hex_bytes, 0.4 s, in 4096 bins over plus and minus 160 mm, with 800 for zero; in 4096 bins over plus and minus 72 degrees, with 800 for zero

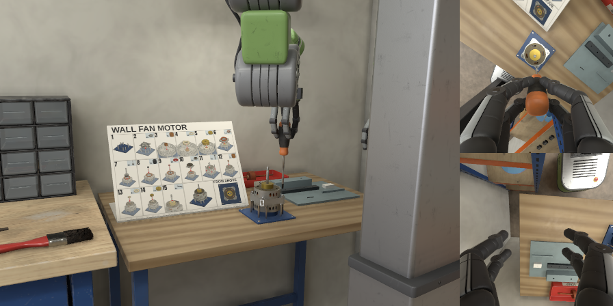R 492 217 1299, 0 100 0, -87 -1 -49, 90, tips 18 -53 146, 18 53 147, -18 53 147, -18 -53 147. L 161 167 1186, 0 100 -1, 50 0 87, 7, tips 19 12 146, 18 -11 146, -18 -10 146, -18 12 146. Base. Camera 423, 0 19 98, 100 -1 0

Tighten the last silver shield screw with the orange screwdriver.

80080080080080080046D80080080080080080080080080080080080086785F7B78048052CDFFF800800800800800800800800800800800800800800800
